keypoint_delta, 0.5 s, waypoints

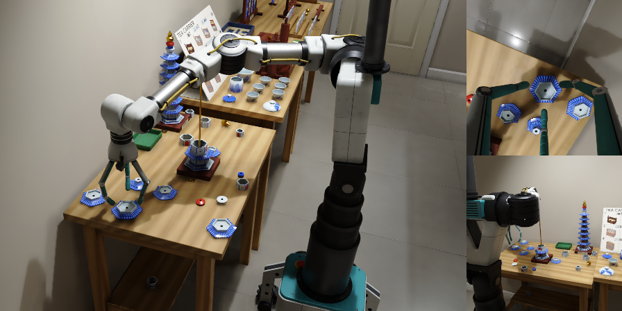R -261 913 1119, 0 100 1, -91 0 41, 74, tips 0 -44 199, 38 21 199, -38 22 199. Base. Camera 979, 3 55 83, 100 -6 0

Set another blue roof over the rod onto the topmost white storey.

R501540504503501498495501502t500500500i500500500m500500500 B500500500
